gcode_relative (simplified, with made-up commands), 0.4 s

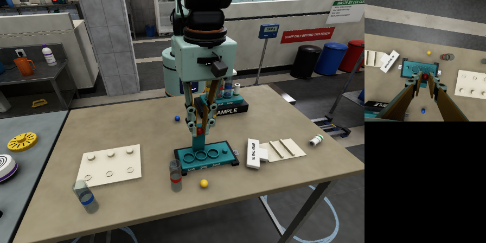R 820 -138 1016, 0 -1 -100, 0 -100 1, 22. Base. Camera 1230 -269 1369, -77 15 -61, 21 98 -2

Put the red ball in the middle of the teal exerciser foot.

G91 G1 X-0.4 Y7.9 Z-46.5 A0.0 B0.0 C0.0 S20.1
